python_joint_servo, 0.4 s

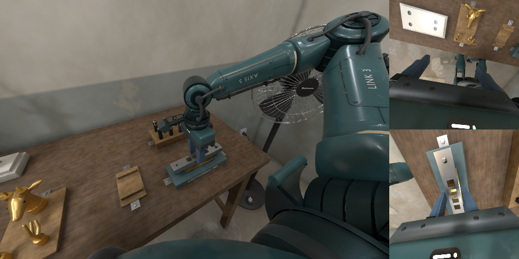R joints 132 49 -128 127 -71 72 156, 351 -199 866, -1 0 -100, 100 0 -1, 38. L joints -9 125 45 112 -44 103 -135, 309 280 1091, 0 0 -100, 0 -100 0, 110. Torso joints 256. Base. Head -31 38. Camera 103 -44 1197, 68 -41 -62, -51 -86 0
right.servo_j([2.296, 0.858, -2.240, 2.222, -1.240, 1.250, 2.720])
right.gripper.move(0.038)
left.servo_j([-0.151, 2.190, 0.791, 1.949, -0.761, 1.794, -2.363])
left.gripper.move(0.110)
torso.move(0.256)
base.move(0.000, 0.000, 0.000)
head.move(-0.540, 0.663)

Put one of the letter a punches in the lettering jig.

right.servo_j([2.311, 0.814, -2.172, 2.066, -1.139, 1.341, 2.618])
left.servo_j([-0.153, 2.191, 0.791, 1.947, -0.761, 1.794, -2.364])
